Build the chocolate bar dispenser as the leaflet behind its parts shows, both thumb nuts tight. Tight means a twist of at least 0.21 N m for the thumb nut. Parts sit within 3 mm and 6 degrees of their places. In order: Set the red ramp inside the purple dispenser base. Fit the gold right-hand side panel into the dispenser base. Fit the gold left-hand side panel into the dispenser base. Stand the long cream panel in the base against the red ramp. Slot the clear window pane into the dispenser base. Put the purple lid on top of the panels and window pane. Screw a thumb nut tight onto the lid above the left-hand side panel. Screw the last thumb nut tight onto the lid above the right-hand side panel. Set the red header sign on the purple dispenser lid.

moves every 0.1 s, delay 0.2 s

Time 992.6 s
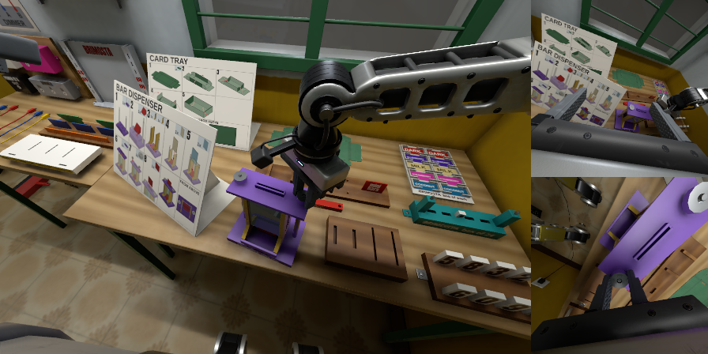C549 R519585309502600501449500586027e587517292 L432521310549550571587476456110e381561259

R497503505
R496503506
R496503506
R497503504
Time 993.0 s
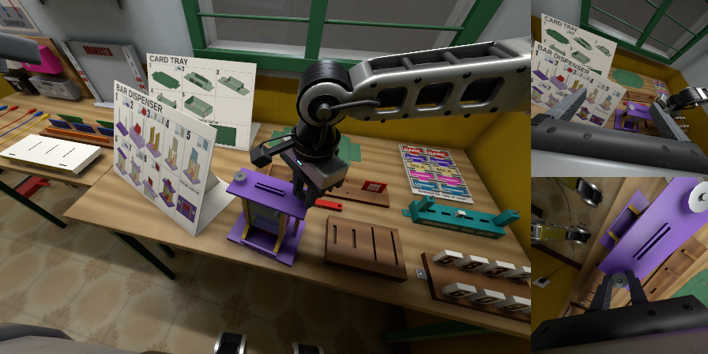C549 R519585309503600500449501586027e586517293 L432521310549550571587476456110e381561260

R499502502
R500502501
R501502499
R502503499
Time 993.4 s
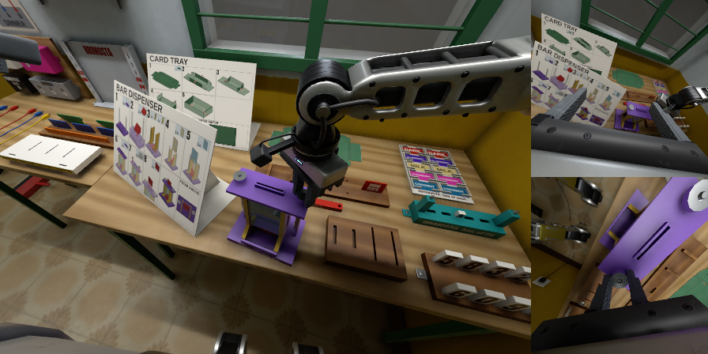C549 R519585309503600500449501586027e586517292 L432521310549550571587476456110e381561259

R502503498
hold
R502503498499501500500
R502503499
